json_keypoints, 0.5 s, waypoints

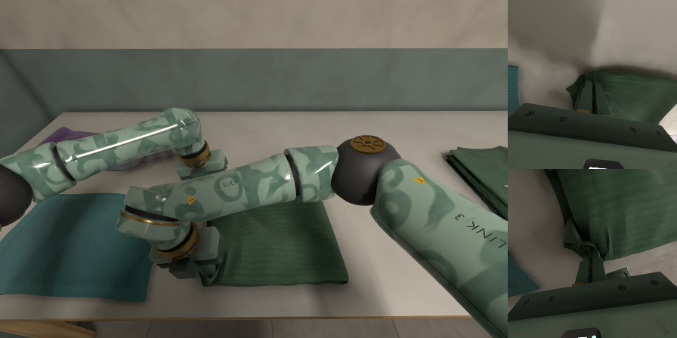R 349 93 837, 0 -21 -98, 0 -98 21, 3. L 553 101 838, 0 -23 -97, 2 -97 23, 4. Base. Head 0 45. Camera 184 0 1291, 71 0 -71, 0 -100 0
{"right": {"points": [349.6, 118.6, 954.4, 349.1, 104.8, 834.6, 349.1, 82.0, 839.5]}, "left": {"points": [553.0, 128.7, 954.7, 553.4, 89.0, 840.8, 552.9, 112.2, 835.2]}, "base": [0.0, 0.0, 0.000], "head": [-0.001, 0.785]}

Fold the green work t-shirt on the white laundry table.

{"right": {"points": [350.5, 119.5, 955.7, 349.9, 135.2, 831.7, 349.8, 66.3, 842.6]}, "left": {"points": [552.4, 127.8, 956.9, 553.1, 73.4, 844.3, 551.7, 142.7, 832.8]}, "head": [-0.001, 0.788]}
